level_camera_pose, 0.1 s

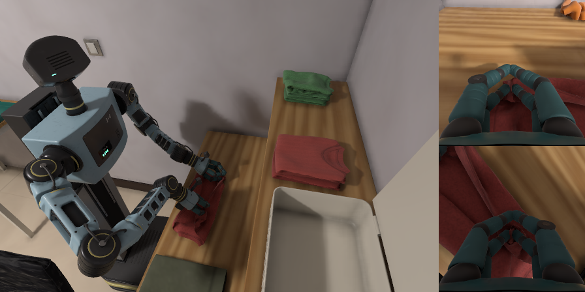R -105 872 581, 53 83 13, 55 -22 -81, 0, tips 18 -3 131, 19 6 132, -19 7 132, -19 -8 132. L -32 879 759, 86 47 -22, -25 0 -97, 0, tips 18 2 131, 19 -7 133, -19 -10 131, -19 7 132. Base. Camera 921, -3 67 74, 100 5 0
R474718395553583513555478419000t500500500i500500500m500500500r500500500 L492720440586547478475500403000t500500500i500500500m500500500r500500500 B500500500

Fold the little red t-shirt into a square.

Rt501499496i500494492m500493492r500508492 Lt500501496i500507492m500508493r500494493
